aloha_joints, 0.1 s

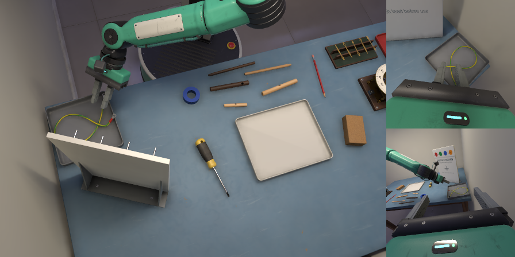R joints -15 23 43 125 -82 74 -47, 439 -403 305, 74 65 -18, 66 -75 -4, 110. L joints 84 2 -116 78 -140 55 93, 704 -96 132, 67 -12 -73, -19 -98 -1, 24. Torso joints 743. Camera 1024 225 1039, -34 -4 -94, -31 95 7
[1.472, 0.041, -2.028, 1.361, -2.449, 0.958, 1.620, 0.22, -0.258, 0.401, 0.744, 2.187, -1.437, 1.288, -0.817, 1.00, 0.743]

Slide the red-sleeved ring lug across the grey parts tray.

[1.449, 0.070, -2.055, 1.312, -2.400, 0.780, 1.445, 0.22, -0.258, 0.401, 0.744, 2.186, -1.437, 1.288, -0.816, 1.00, 0.742]
